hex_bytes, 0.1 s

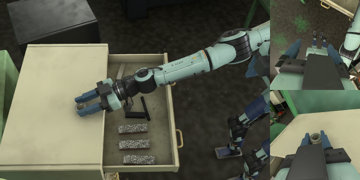R -169 775 475, -93 26 -28, -29 0 96, 39. L 313 566 398, 0 100 0, -21 0 98, 94. Camera 880, 0 82 57, 100 0 0

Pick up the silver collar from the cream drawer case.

800800800800800800B17800800800800800800000
